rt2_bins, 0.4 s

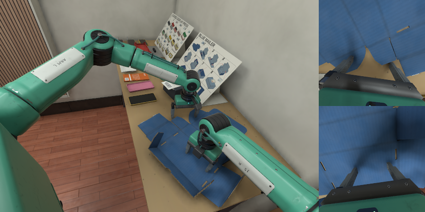R 564 -53 15, 1 0 -100, -2 -100 0, 90. L 707 138 19, 4 -3 -100, -80 60 -6, 110. Base. Camera 211 -136 573, 54 49 -68, 73 -68 8

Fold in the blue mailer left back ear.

0 128 128 128 128 128 128 47 127 110 157 128 128 128 0 128 128 128
